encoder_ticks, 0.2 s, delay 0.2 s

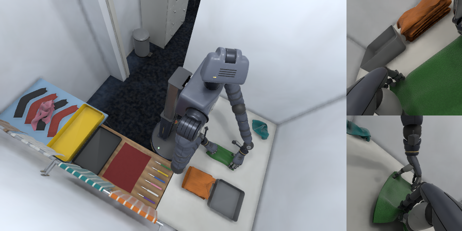R joints 13 28 -87 96 -46 -70 102, 346 -54 825, 34 3 -94, 94 6 34, 1, tips 13 37 124, 22 53 126, 4 53 128, -13 47 122, -28 49 110. L joints 44 -3 -68 26 95 -43 -84, 529 -47 799, 0 -4 -100, -10 99 -4, 95, tips 15 9 124, 21 -100 126, 4 -104 125, -12 -96 122, -28 -95 107. Torso joints 890. Base. Camera 48 -497 2085, -10 38 -92, 85 51 12
2197,2365,1053,3146,1525,1254,3205,1,13,37,124,22,53,126,4,53,128,-13,47,122,-28,49,110,2551,2016,1275,2344,3131,1556,1095,95,15,9,124,21,-100,126,4,-104,125,-12,-96,122,-28,-95,107,890,0,0,2048

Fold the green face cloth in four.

2197,2364,1053,3147,1525,1253,3204,0,23,82,96,18,25,111,5,34,117,-13,47,122,-28,49,110,2560,2007,1235,2327,3182,1568,1082,13,17,-46,117,20,-65,123,4,-73,124,-12,-89,122,-28,-91,109,890,0,0,2048
